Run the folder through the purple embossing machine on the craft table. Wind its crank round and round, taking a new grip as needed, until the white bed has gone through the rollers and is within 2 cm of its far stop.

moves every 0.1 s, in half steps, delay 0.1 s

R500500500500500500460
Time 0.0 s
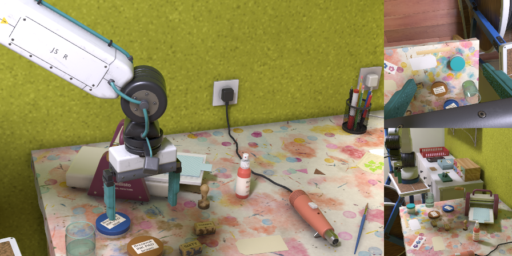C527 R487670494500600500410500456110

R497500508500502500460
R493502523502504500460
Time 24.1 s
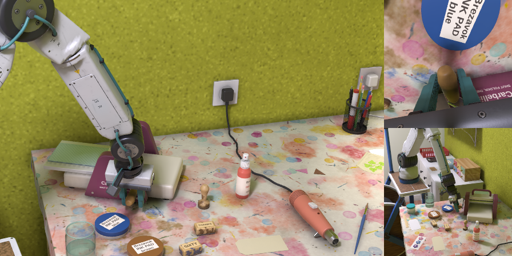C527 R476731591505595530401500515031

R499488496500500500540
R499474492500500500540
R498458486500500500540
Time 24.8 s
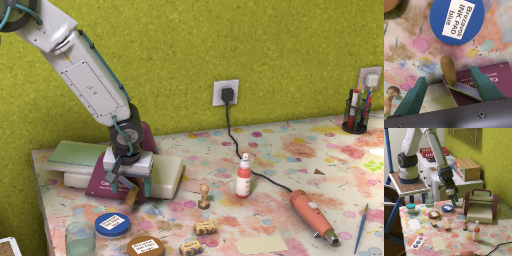C527 R475718586505595530401500514071

R494420467
R496430468
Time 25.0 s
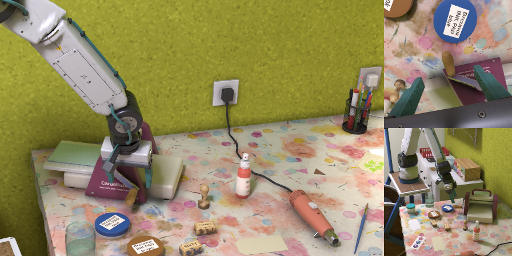C527 R474708583505595530401501515098

R497440474
R497456480498500502500
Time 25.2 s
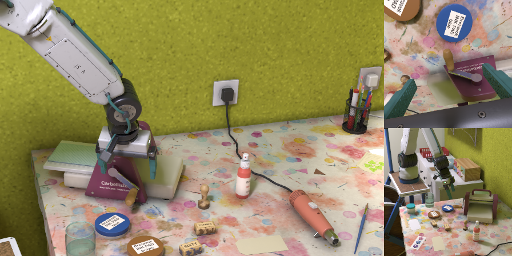C527 R474700579505595530401501515109

R498470486
R499486494
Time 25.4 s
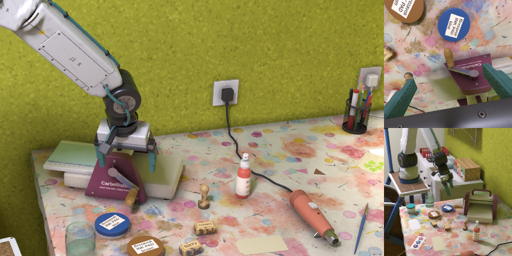C527 R473695577504595530401500515109

hold
R500500500
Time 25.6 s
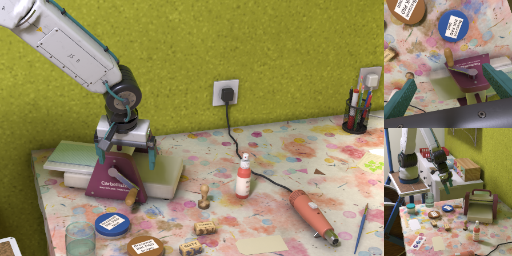C527 R473693576504595530401500515109

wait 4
R502502500
hold
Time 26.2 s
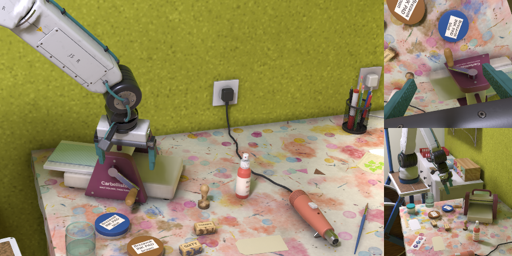C527 R473693576504595530401500515109

hold
hold
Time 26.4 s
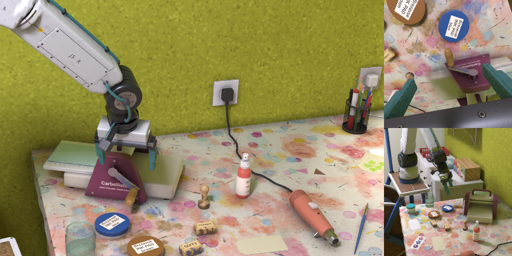C527 R473693576504595530401500515109

hold
hold
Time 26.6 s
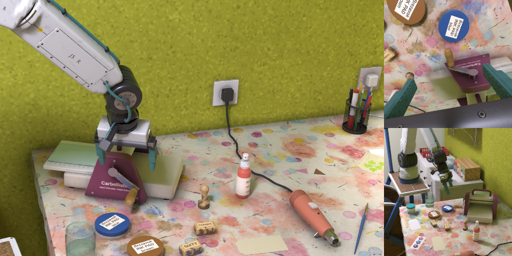C527 R473693576504595530401500515109

hold
hold
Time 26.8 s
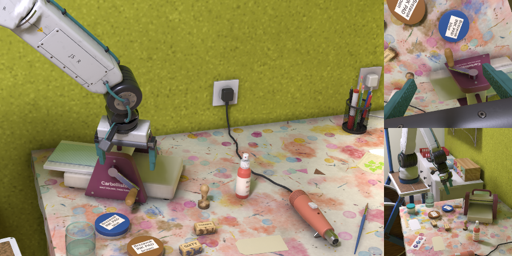C527 R473693576504595530401500515109

hold
hold
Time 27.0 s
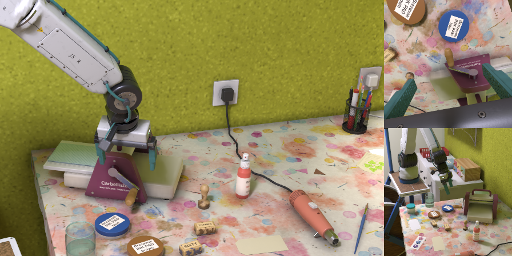C527 R473693576504595530401500515109

done
